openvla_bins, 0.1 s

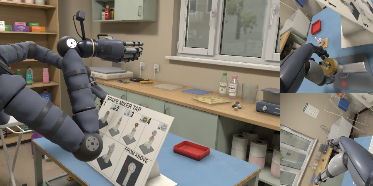R -52 -184 973, 39 -28 88, 91 26 -32, 96, tips 15 -12 123, 21 106 124, 4 106 125, -13 107 122, -28 104 102. L -203 97 1350, -4 98 21, -92 -12 38, 56, tips 15 -11 125, 24 -82 126, 7 -82 126, -10 -40 66, -21 -39 60. Base. Camera 527, 3 -98 -21

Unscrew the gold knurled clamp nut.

128 128 128 128 128 128 255 128 128 128 128 128 128 128 128 128 128 128 128 128 128 128 128 128 128 127 156 134 149 128 128 128 128 128 128 128 128 128 128 128 128 128 128 128 128 128 128
